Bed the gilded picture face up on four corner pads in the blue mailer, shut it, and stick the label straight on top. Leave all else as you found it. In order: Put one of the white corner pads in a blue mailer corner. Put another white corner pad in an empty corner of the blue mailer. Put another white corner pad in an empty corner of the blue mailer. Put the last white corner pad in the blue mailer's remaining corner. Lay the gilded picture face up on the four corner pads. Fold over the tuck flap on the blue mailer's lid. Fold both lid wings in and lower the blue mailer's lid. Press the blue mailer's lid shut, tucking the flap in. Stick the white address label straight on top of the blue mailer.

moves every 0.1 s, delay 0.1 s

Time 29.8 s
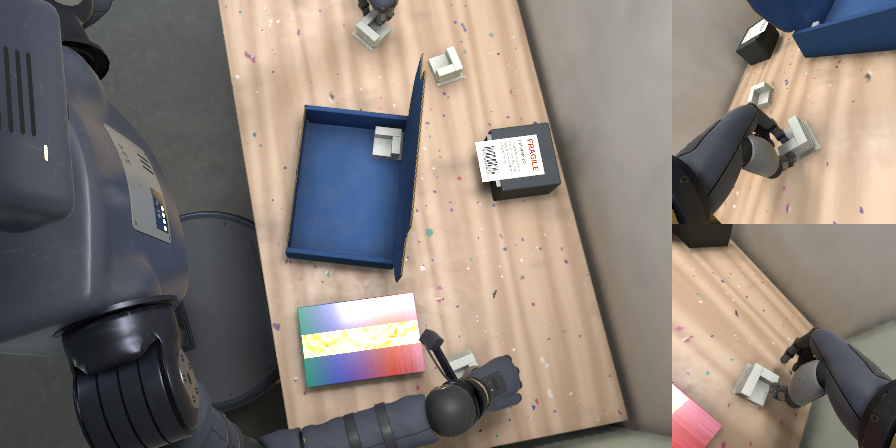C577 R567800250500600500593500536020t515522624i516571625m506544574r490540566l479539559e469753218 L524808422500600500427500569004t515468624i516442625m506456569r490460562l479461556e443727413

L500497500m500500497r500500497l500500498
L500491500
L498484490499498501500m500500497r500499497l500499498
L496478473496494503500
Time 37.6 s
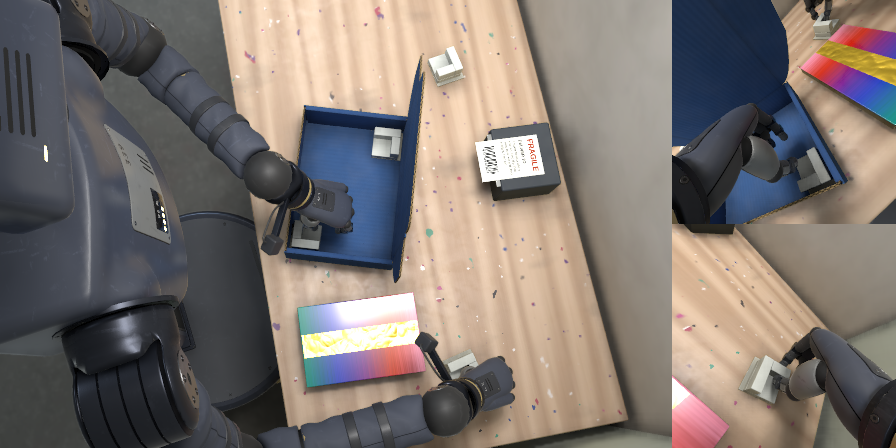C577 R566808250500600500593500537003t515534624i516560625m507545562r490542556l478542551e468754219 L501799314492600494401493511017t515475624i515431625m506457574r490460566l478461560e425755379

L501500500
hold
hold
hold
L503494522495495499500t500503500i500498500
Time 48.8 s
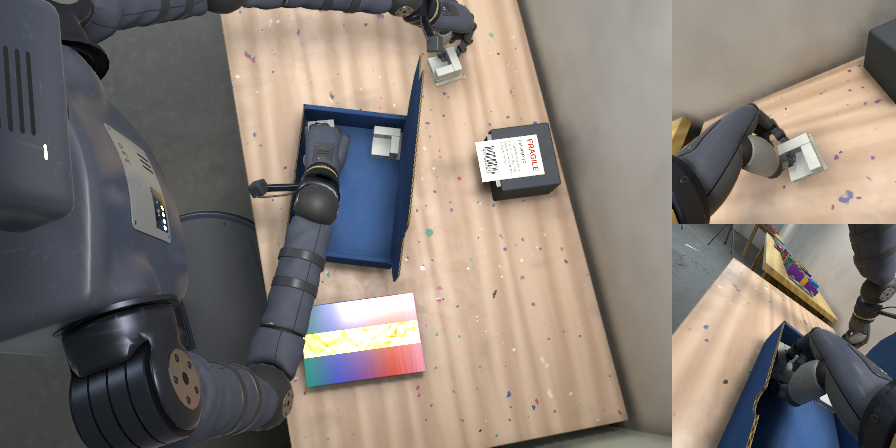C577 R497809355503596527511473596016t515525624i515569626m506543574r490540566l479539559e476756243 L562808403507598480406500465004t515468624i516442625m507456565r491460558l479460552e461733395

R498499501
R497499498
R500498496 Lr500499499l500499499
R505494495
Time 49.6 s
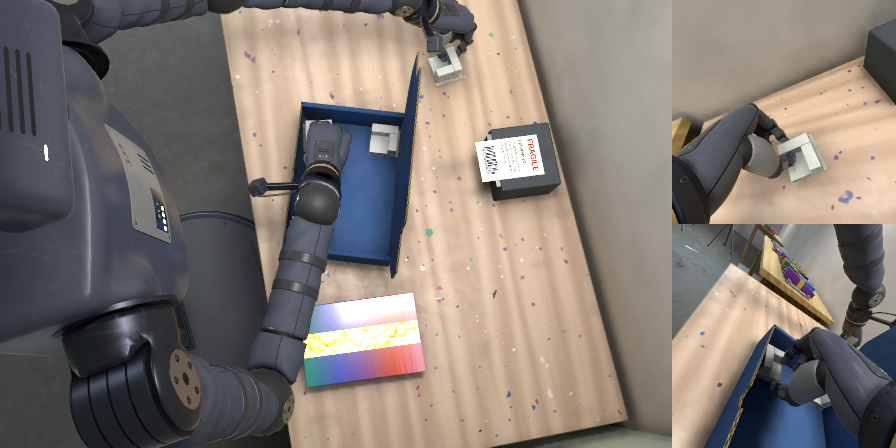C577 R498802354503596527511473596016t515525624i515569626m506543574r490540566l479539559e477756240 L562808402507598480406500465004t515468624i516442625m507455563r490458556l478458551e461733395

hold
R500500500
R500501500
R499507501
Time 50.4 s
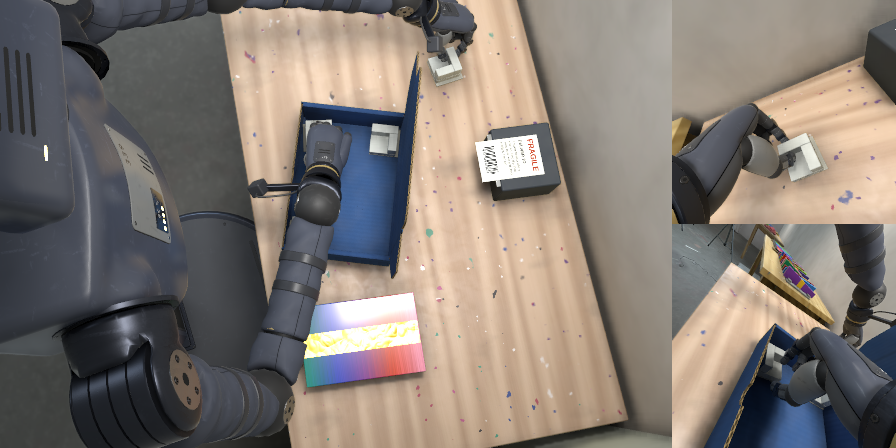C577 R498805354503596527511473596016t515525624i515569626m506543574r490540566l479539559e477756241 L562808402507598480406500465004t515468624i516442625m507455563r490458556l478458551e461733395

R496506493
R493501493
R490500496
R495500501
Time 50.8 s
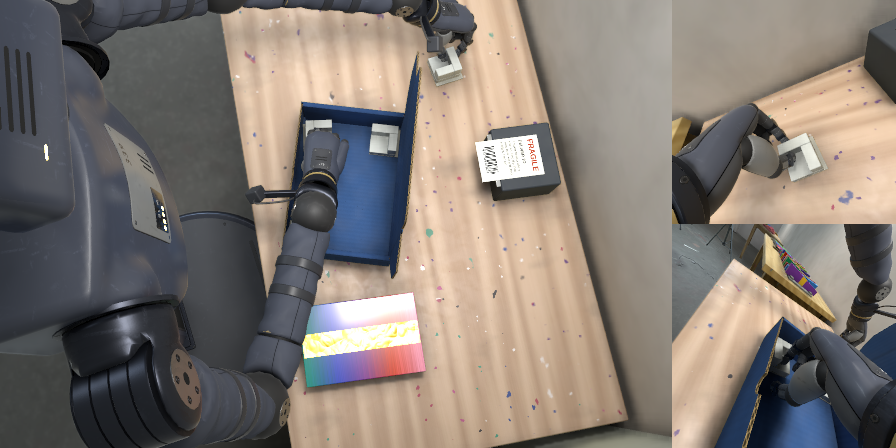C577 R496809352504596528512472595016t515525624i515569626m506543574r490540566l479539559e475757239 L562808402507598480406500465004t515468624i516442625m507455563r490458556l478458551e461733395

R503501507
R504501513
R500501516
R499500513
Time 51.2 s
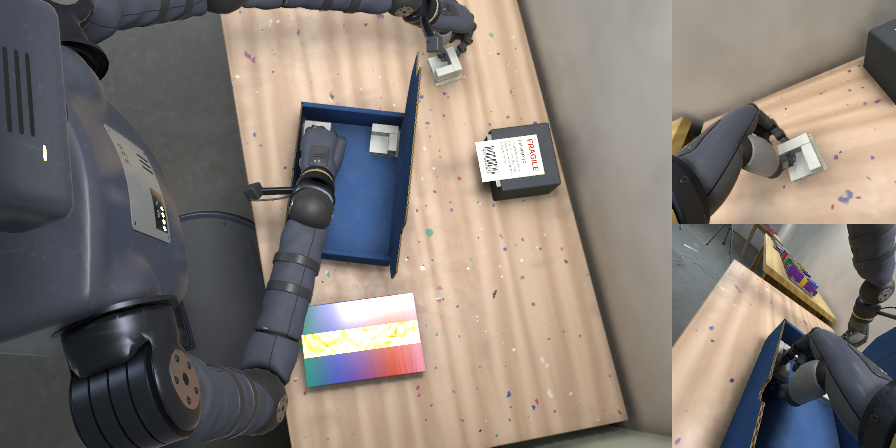C577 R496809355504596528512472595016t515525624i515569626m506543574r490540566l479539559e475757242 L562808402507598480406500465004t515468624i516442625m507455563r490458556l478458551e461733395

hold
R501499497
R501499491
R498499491
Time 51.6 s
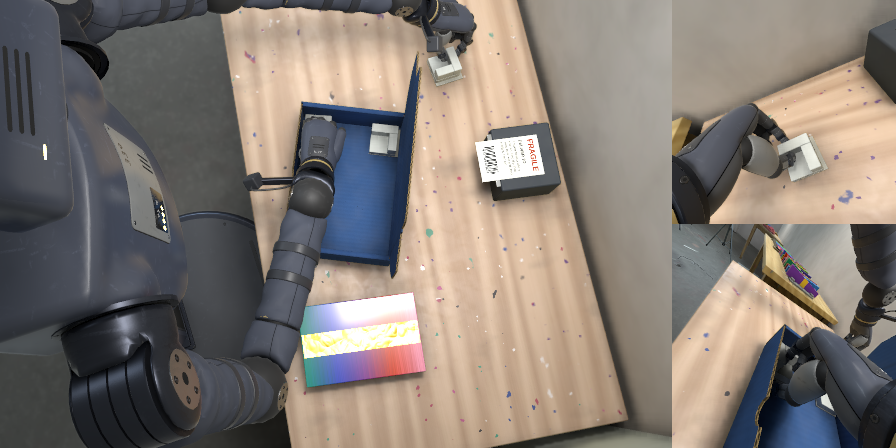C577 R496809357504596528512472595016t515525624i515569626m506543574r490540566l479539559e475757245 L562808403507598480406500465004t515468624i516442625m507455563r490458556l478458551e461733395

R496500494
R499499498 Lt503486496i502513496r500499500
R505495499
R508482500
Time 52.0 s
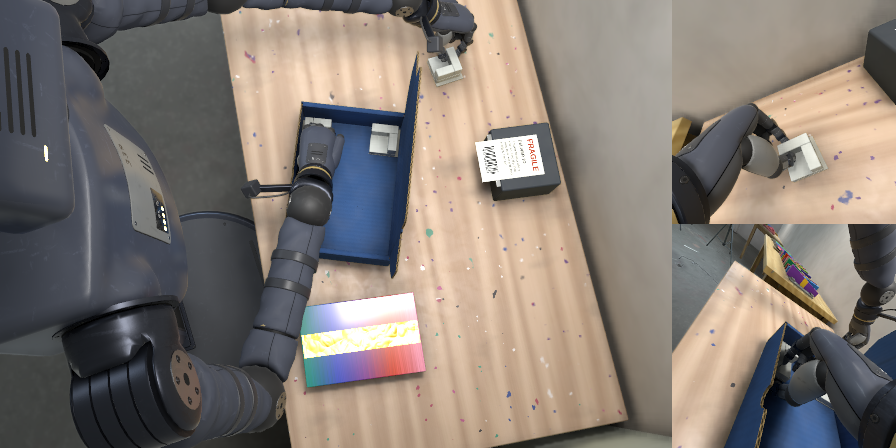C577 R495809355504596528512472595016t515525624i515569626m506543574r490540566l479539559e474757242 L562808402507598480406500465004t515467624i516442625m507455563r490458556l478458551e461733395

R507472500
R504478500
hold
hold
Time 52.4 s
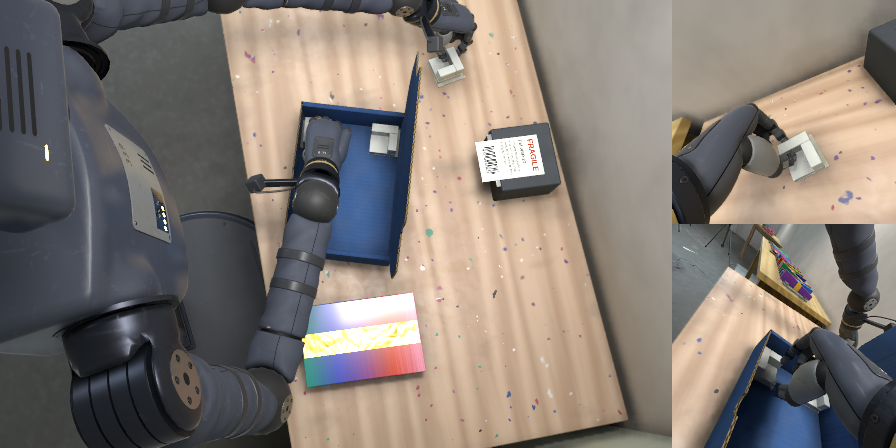C577 R498800355504596528512472595016t515525624i515569626m506543574r490540566l479539559e476756241 L562808402507598480406500465004t516467624i516441626m507455563r490457556l478458551e461733395

hold
hold
R498508501
R497516502
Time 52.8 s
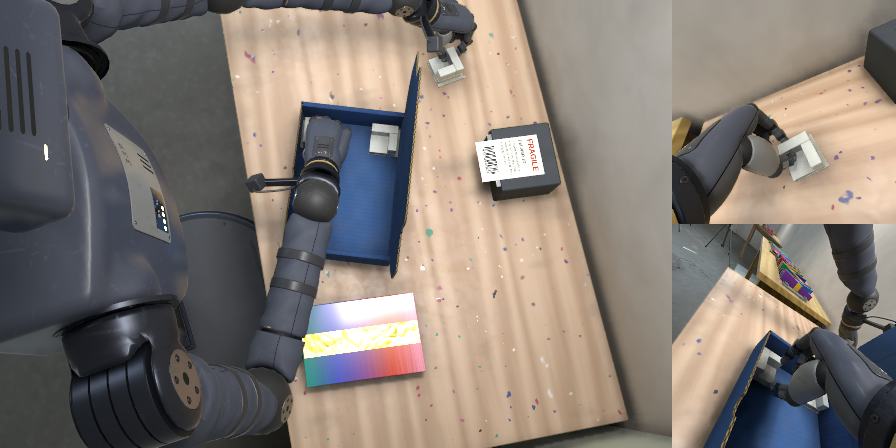C577 R498800355504596528512472595016t515525624i515569626m506543574r490540566l479539559e476756241 L562808402507598480406500465004t516467624i516441626m507455563r490457556l478458551e461733395

R496520502
R497519502
R497513504
R497506506 Lt500487496i502514495
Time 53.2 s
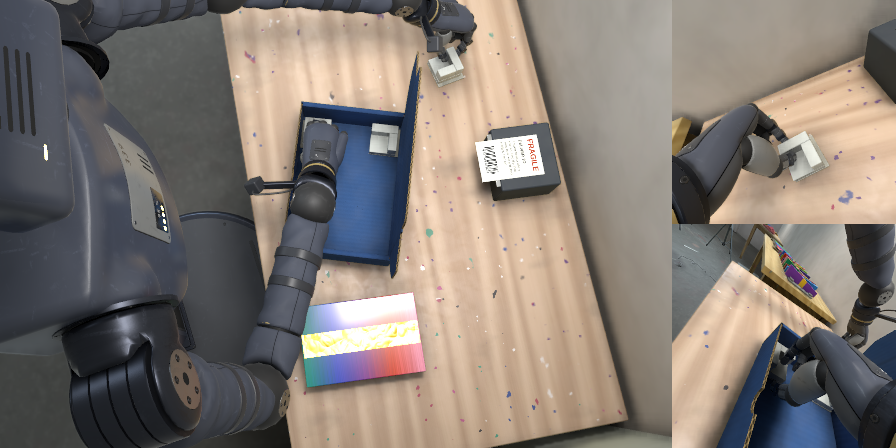C577 R496809356504596528512472595016t515525624i515569626m506543574r490540566l479539559e475757243 L562808403507598480406500465004t516467624i516441626m507455563r490457556l478458551e461733395

R498502506
R499500505
hold
R500499500
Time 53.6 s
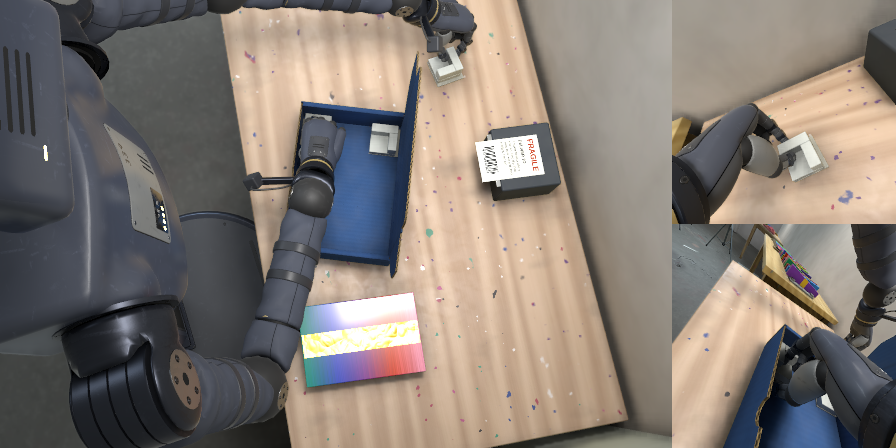C577 R496809358504596528512472595016t515525624i515569626m506543574r490540566l479539559e475757245 L562808402507598480406500465004t516467624i516441626m507455563r490457556l478458551e461733395

R502498496
R503494493
R505482492
R505472492
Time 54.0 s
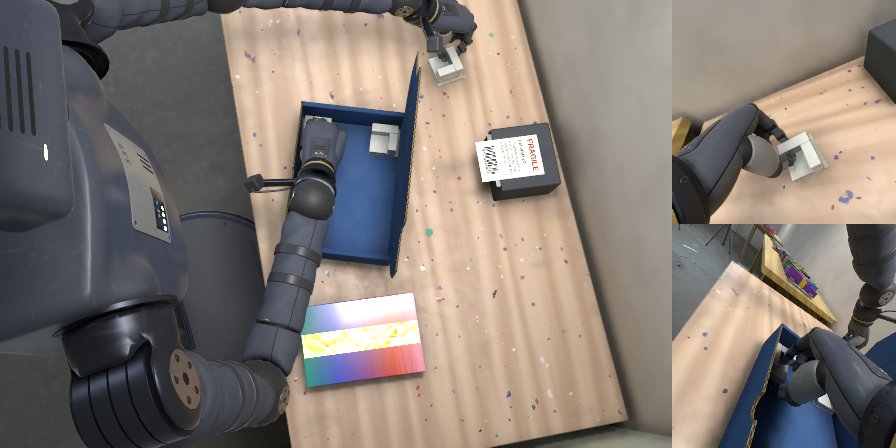C577 R496807356504596528512472595016t515525624i515569626m506543574r490540566l479539559e475757244 L562808402507598480406500465004t516467624i516441626m507455563r490457556l478458551e461733395

R503478495
R501492498
hold
hold
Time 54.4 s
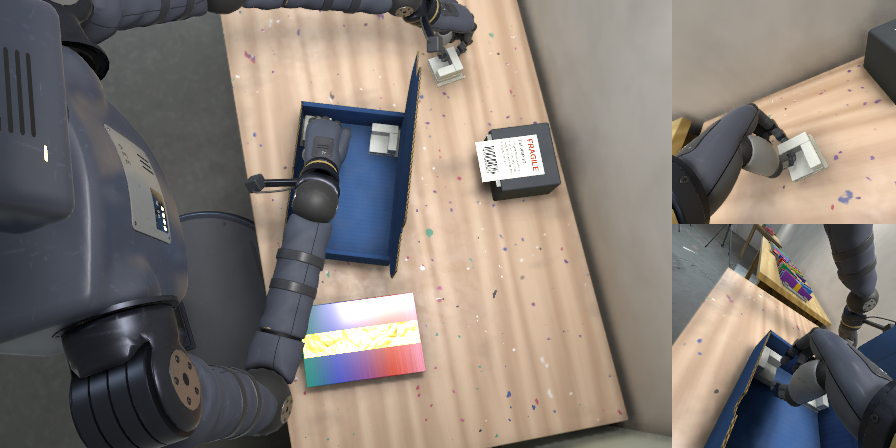C577 R498800355504596528512472595016t515525624i515569626m506543574r490540566l479539559e476756241 L562808402507598480406500465004t516467624i516441626m507455563r490457556l478458551e461733395

hold
R501486497500505506500t500497500i500502500 L500494500
R501472493500511511500 L498487500500501500500
R500466488500514512500t500498500 L485476499497503503500
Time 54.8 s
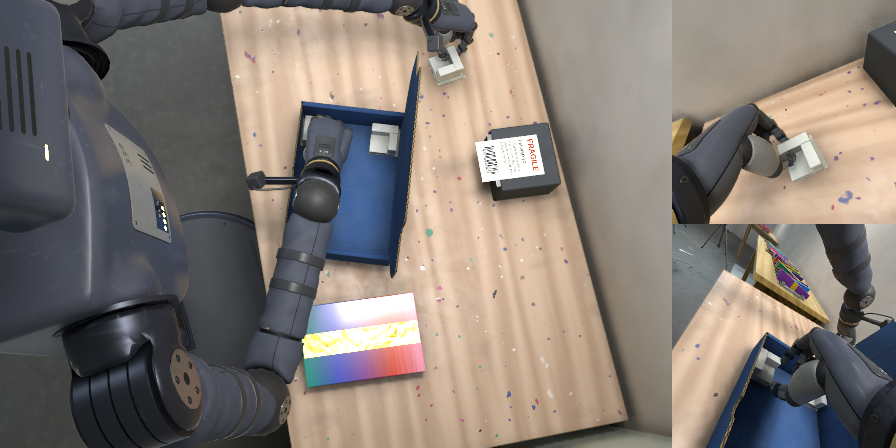C577 R498796354500596528518473594018t515524624i515570626m506543574r490540566l479539559e476757241 L562807402507598480406500466004t516467624i516441626m507455563r490457556l478458551e461733395

R500469483500514512500 L470469498495506507500
R500472479500513513500e493500485 L459468495493509509500
R501474476500513513500e497499482 L454473490491511509500
R503476474500514512500e492499483 L454478484491511509500
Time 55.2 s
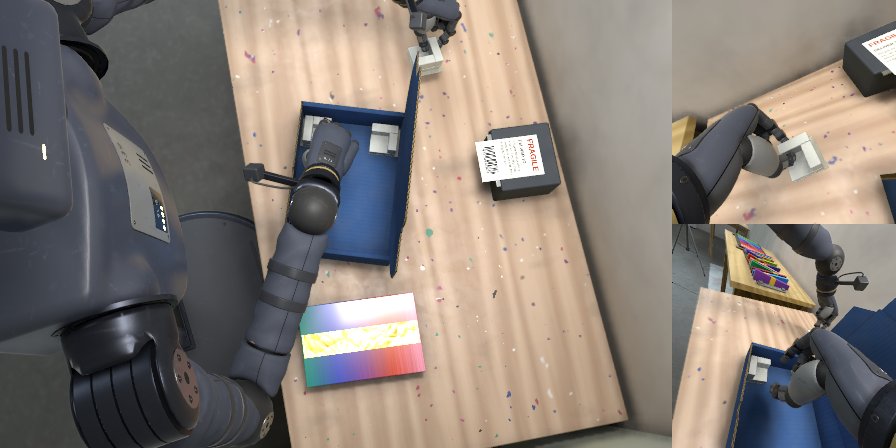C577 R497783346487595530542478588020t515522624i515571626m506543575r490540566l479539559e470758237 L548795401496596473404489475004t516467624i516441626m507455563r490457556l478458551e450731406

R503477472500514512500 L455481478492510508500
R503478471500514513500 L456484471493510506500e471492517
R503480471500513513500 L459488465494509505500
R504481470500513512500 L465492459495508503500
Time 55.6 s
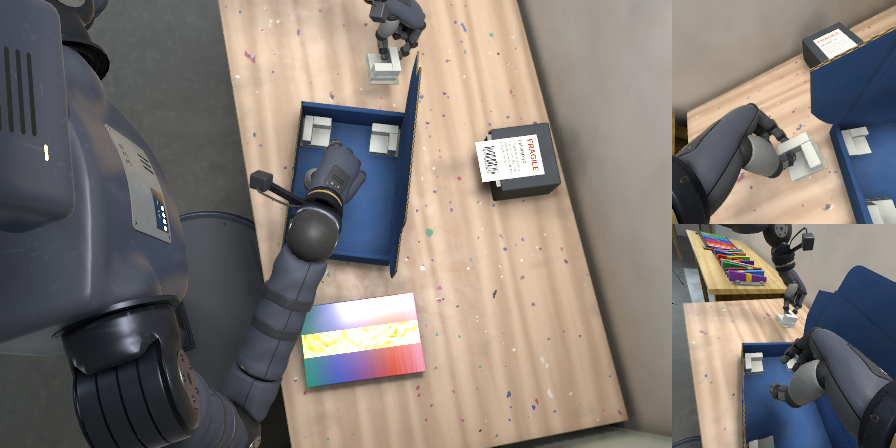C577 R498773334477591534563487577020t515522624i515571626m506543575r490540566l479539559e465757230 L529787390482592465403478491004t516467624i516441626m507455563r490457556l478458551e437728415

R506482469500514512500 L472497453496508502500
R507483469500514512500 L479501448497508501500
R508484468500513512500 L485504446498507499500
R509484468500513512500 L491507446499505497500
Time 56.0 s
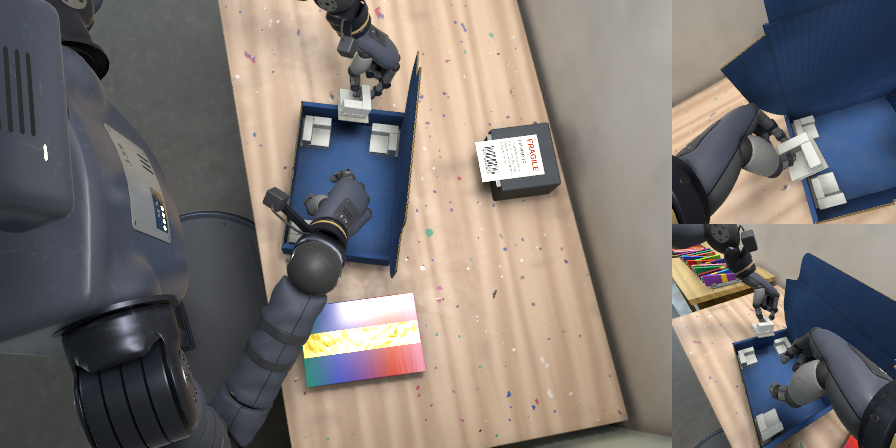C577 R500765321468586540578500562020t515522624i515571626m506543575r490540566l479539559e460756223 L518786370476590464403476503004t516467624i516441626m507455563r490457556l478458551e430729415

R509485468499514513500 L495509445500505496500
R511486469499514513500 L498511445502505495500
R512486469500514512500 L500513445503504493500
R514487468500514512500 L501515445505503491500
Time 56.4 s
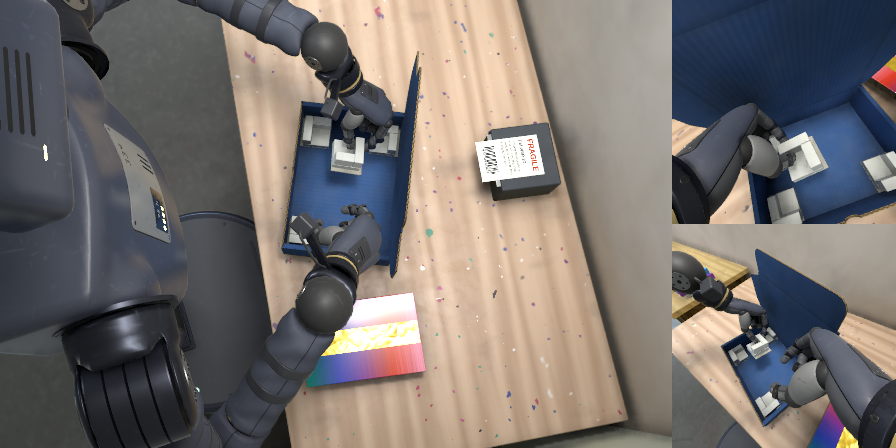C577 R504758308462579548588515545020t515522624i515571626m506543575r490540566l479539559e458755218 L516790347480592467402482510004t516467624i516441626m507455563r490457556l478458551e431737408

R515488468500514512500 L502517447506502490500
R516488469500514512500 L502523451507502489500
R518489470500514512500 L501527458508501489500
R520490471500514511500 L500518475506501492500
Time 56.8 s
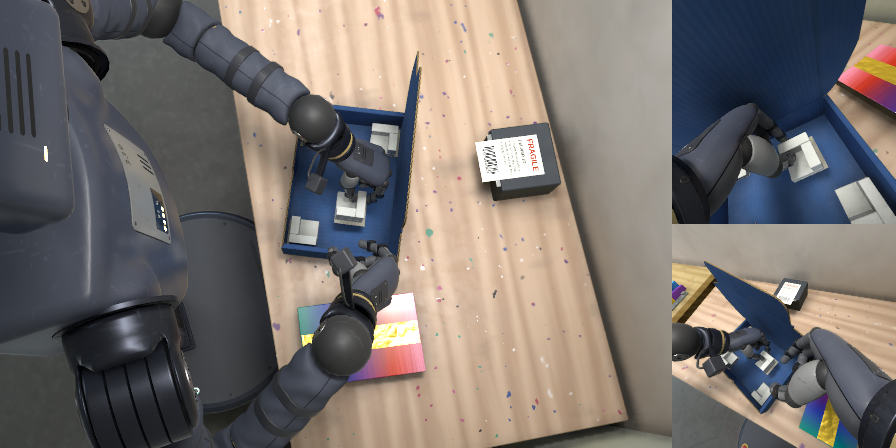C577 R511753294460572557591531525020t515522624i515571626m506543575r490540566l479539559e458753213 L517799325493597476401496512004t516467624i516441626m507455563r490457556l478458551e433748393

R522491472499514511500e511498499 L500506492
R524491474499514512500 L501501501
R525492476500514512500
R527493477500514512500e521491488
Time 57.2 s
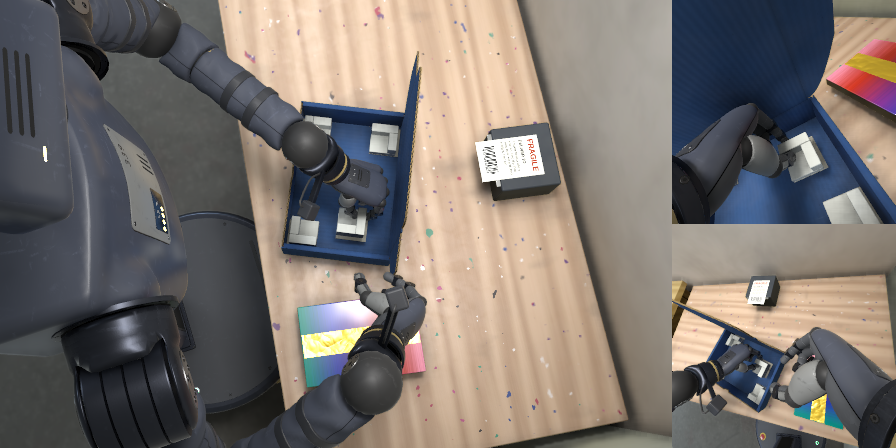C577 R520748283461565565588547506020t515522624i515571626m506543575r490540566l479539559e462752212 L517802321498598479401500513004t516467624i516441626m507455563r490457556l478458551e432751386

R529494478500514511500e524487482
R531495479500514511500e526484480
R501500498501501500500
R502501498501501501500
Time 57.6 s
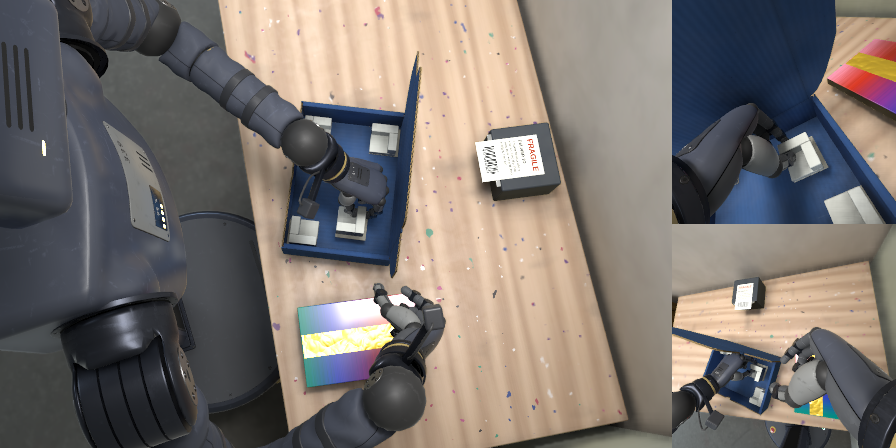C577 R525747279462562569584554498020t515522624i515571626m506543575r490540566l479539559e467750209 L517802322498598479401500513004t516467624i516441626m507455563r490457556l478458551e432751386

hold
hold
R500500499
R501497502501501500500 L501501499
R506489510505504501500 L501504498499500499500
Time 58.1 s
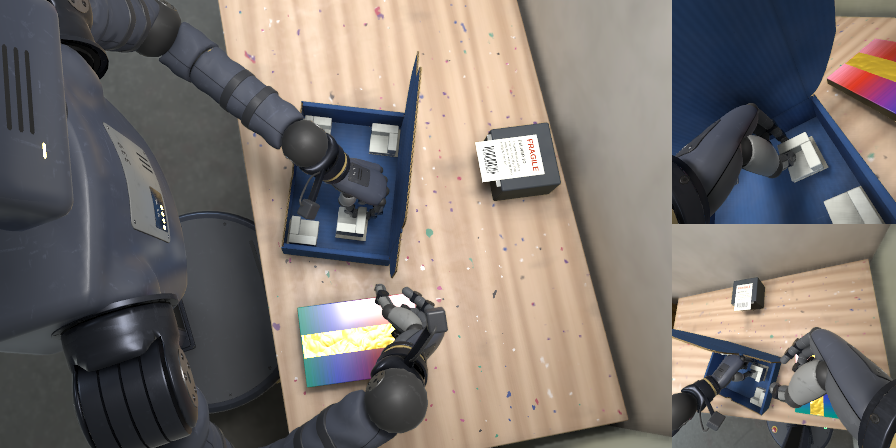C577 R526747279462561570583555498020t515522624i515571626m506543575r490540566l479539559e467750210 L517802321498598479401500513004t516467624i516441626m507455563r490457556l478458551e432751386

R510482519509507501500 L501507497499500498500
R511479524510508502500 L501509499499501498500
R511479525510508502500 L501509500499501498500
R511479523511509502500 L501507500499500499500
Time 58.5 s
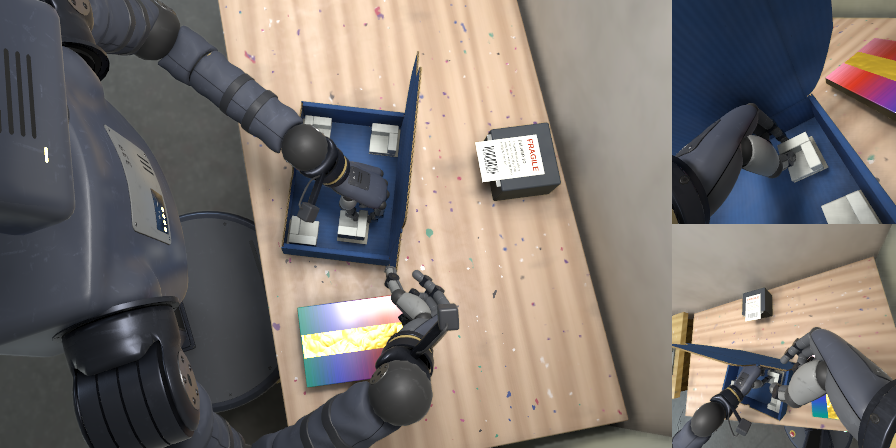C577 R530740285467552579582557496020t515522624i515571626m506543575r490540566l479539559e471752216 L517805320500598478401503513004t516467624i516441626m507455563r490457556l478458551e431752385

R511479522511509502500 L500505499
R511479522511509502500 L500502499
R510481520509508501500
R506489512505505501500
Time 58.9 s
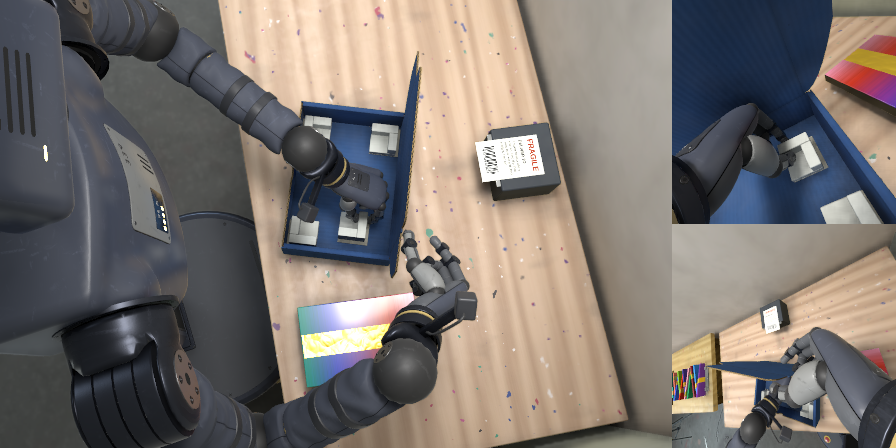C577 R535731296477538590580560495020t515522624i515571626m506543575r490540566l479539559e475755227 L518807320500597477401503513004t516467624i516441626m507455563r490457556l478458551e430752385

hold
R500500500
hold
hold
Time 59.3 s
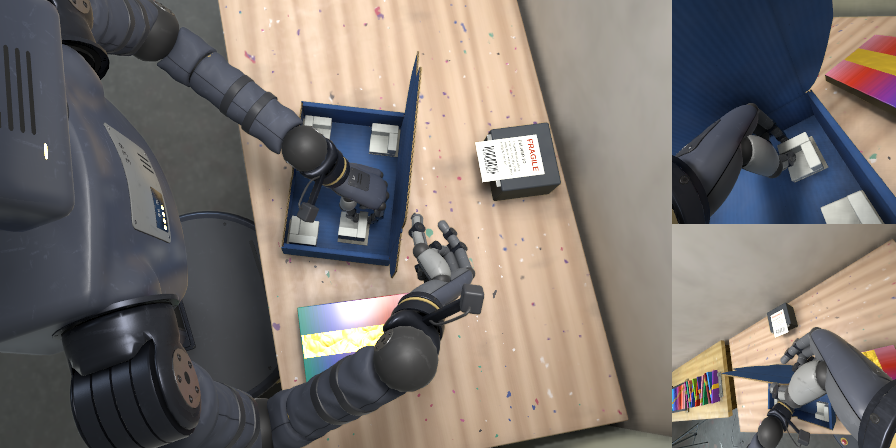C577 R537728299481534592579561494020t515522624i515571626m506543575r490540566l479539559e476755230 L518807320500597477401503513004t516467624i516441626m507455563r490457556l478458551e430752385

hold
hold
hold
Lt500488496i503515494
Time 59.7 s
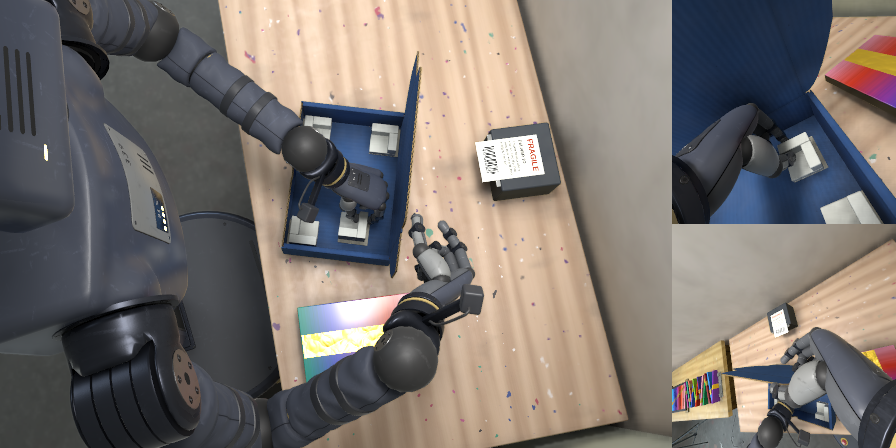C577 R537728299481534592579561494020t515522624i515571626m506543575r490540566l479539559e476755230 L518807320500597477401503513004t516467624i516441626m507455563r490457556l478458551e430752385

L501500499
hold
Lt501488497i502512496
Lt501494499i500505499
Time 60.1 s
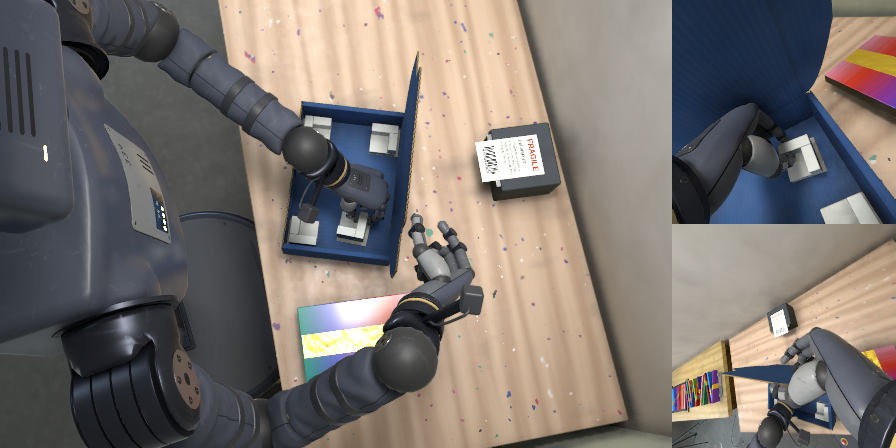C577 R537728299481534592579561494020t515522624i515571626m506543575r490540566l479539559e476755230 L518807320500597477401504513004t514468624i517442625m507455563r490457556l478458551e431752384

L499499499t501500500i499499500
L499499498t500502500i499498500
L500499498t500503500i500497500
L500498499t500504500i500497500
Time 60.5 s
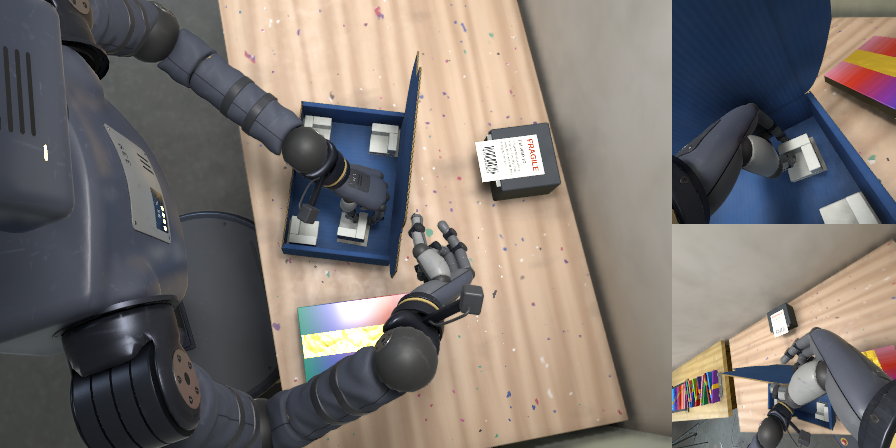C577 R537728299481534592579561494020t515522624i515571626m506543575r490540566l479539559e476755230 L518807320500597477401504513007t515469624i516440626m507455563r490457556l478458551e431752384

L499497500t500506500i499492500m500501503r500502502l500501501
L497491501500500497500t500504500m500500504r500501504l500502505
L496484501500500494500m500502506l500501504
L486486501499500492500m500500507r500501506l501502504
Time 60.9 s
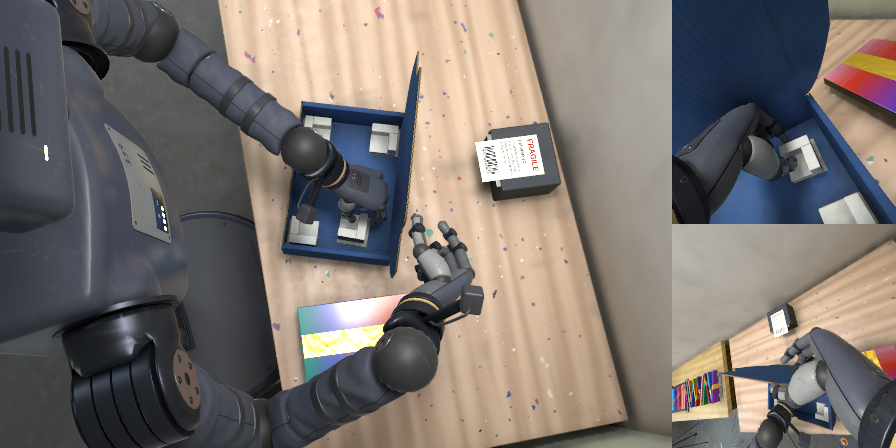C577 R537728299481534592579561494020t515522624i515571626m506543575r490540566l479539559e476755230 L518805319502597477401505513015t514475624i515433626m507456565r490459558l478460552e430752385

L472494502499499491500m500500504l501501504
L469505502499499490500m499499504r500501505l501501504
L476513501499499490500r500500502
L487517499500500492500r500500502
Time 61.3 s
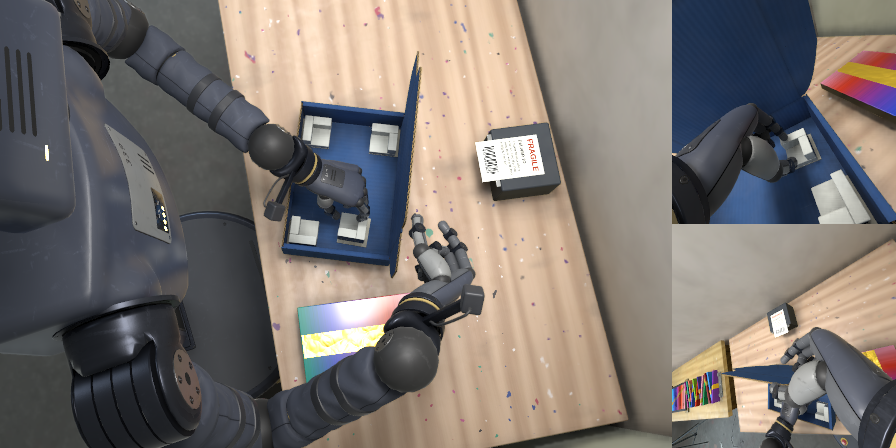C577 R537728299481534592579561494020t515522624i515571626m506543575r490540566l479539559e476755230 L509802320515596476402518512017t514475624i515431626m507456571r490460564l479461558e416752386

L497517497500500494500m500500502l500500501
L507513493500500496500
L515506489
L519502487
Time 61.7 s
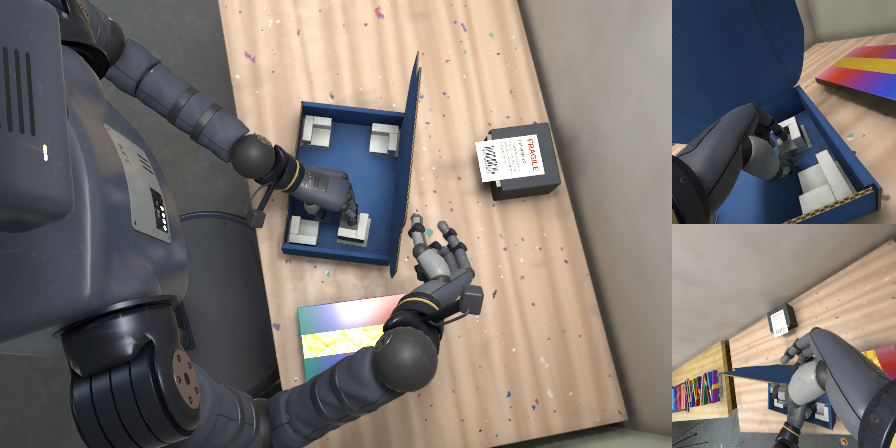C577 R537728299481534592579561494020t515522624i515571626m506543575r490540566l479539559e476755230 L507809319524594476405527512017t514475624i515431626m506457574r490460566l479461559e409754380

L520501486
L516500487e519504491
L511500489
L507500493
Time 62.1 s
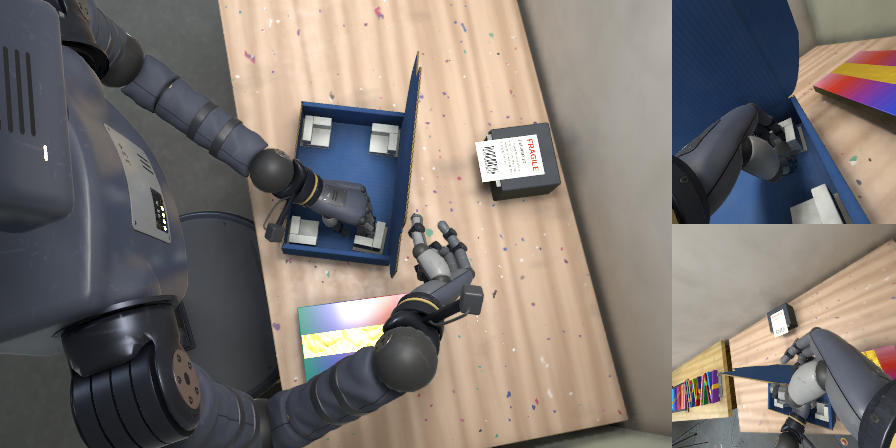C577 R537728299481534592579561494020t515522624i515571626m506543575r490540566l479539559e476755230 L515809313524594476405528512017t514475624i515431626m506457574r490460566l479461560e416756375

L505499497
L502499499
L498500497
L496498500
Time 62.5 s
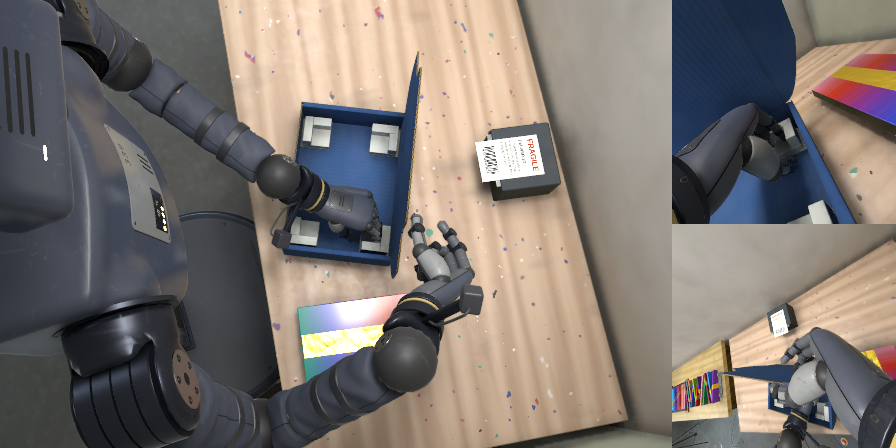C577 R537728299481534592579561494020t515522624i515571626m506543575r490540566l479539559e476755230 L517809311524594476405528512016t514475624i515432626m506457574r490460566l479461560e419757374

L496496505
L495486508
L494473508
L496476506
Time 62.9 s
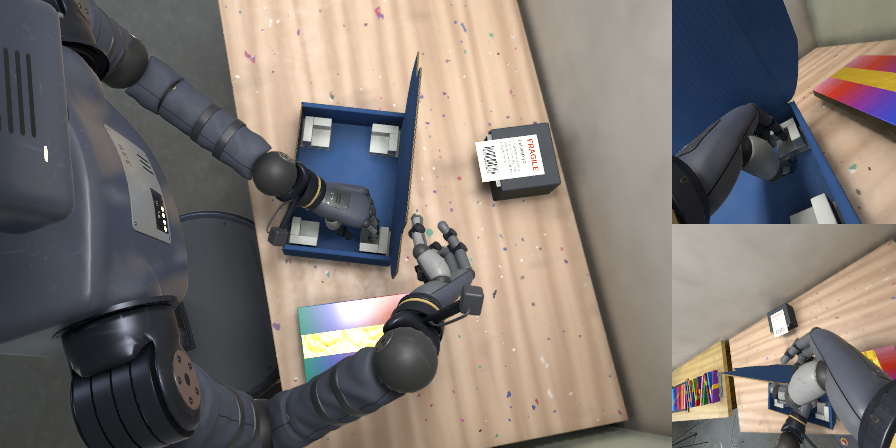C577 R537728299481534592579561494020t515522624i515571626m506543575r490540566l479539559e476755230 L515806312524594476405528512016t514475624i515431626m506457574r490460566l479461560e417756376

L498489502
hold
hold
R494512488 L500483507493501502500
